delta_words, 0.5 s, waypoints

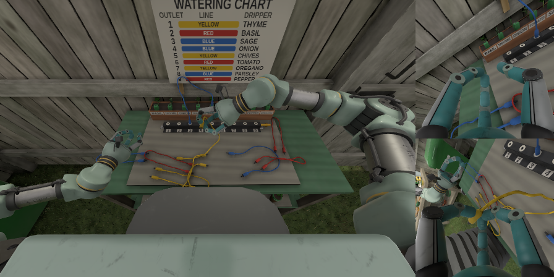R -16 396 359, -75 66 1, 66 75 4, 7, tips 0 -25 131, 4 -1 133, -5 -2 133. L -333 474 378, 9 22 97, 100 0 -10, 17, tips 0 34 146, 8 -5 147, -6 -3 146. Base. Head 0 53. Camera 636, 0 80 60, 100 0 0

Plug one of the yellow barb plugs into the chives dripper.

R right 3 up 56 near 3 tipaway 36 ccw 25 tipleft 15 open 17t500514492i474488471m527490471 L right 0 close 1t500501499i499500499m501500500 B500500500 E500500
